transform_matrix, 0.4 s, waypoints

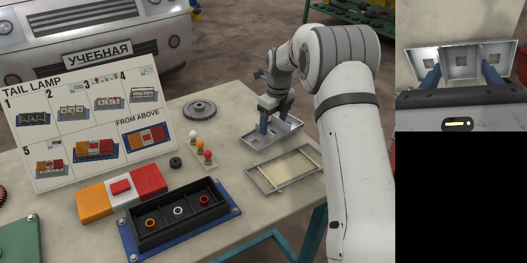R 721 -70 35, -1 0 -100, 52 -85 -1, 75. Camera -4 190 639, 77 -2 -64, -8 -100 -6
matrix: 0.851 0.525 -0.007 0.721 0.525 -0.851 0.003 -0.070 -0.004 -0.007 -1.000 0.035; gripper: 0.075

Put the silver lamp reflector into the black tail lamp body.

matrix: 0.856 0.517 -0.004 0.708 0.517 -0.856 0.005 -0.055 -0.001 -0.006 -1.000 0.110; gripper: 0.070
